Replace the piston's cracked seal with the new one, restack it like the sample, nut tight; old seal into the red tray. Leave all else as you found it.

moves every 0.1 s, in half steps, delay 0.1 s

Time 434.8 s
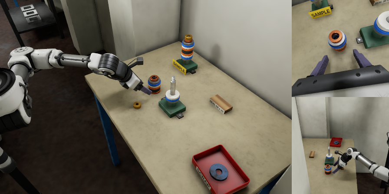C544 R494669440553579531550500414078e374628442

R515514510
R533526519500500500493
R541534524
R541530524
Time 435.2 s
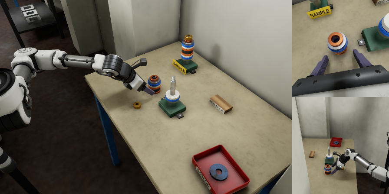C544 R500674443553579531550500414073e379631443

R538524522
R531520518500500500500
R519514512
hold
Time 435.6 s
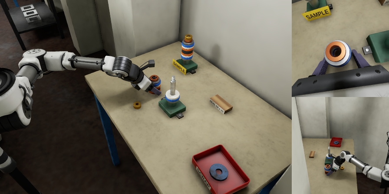C544 R506678447553579531550500414072e385632444

R502500501500500500460
R500500500500500500460
R500500500500500500460
hold
hold
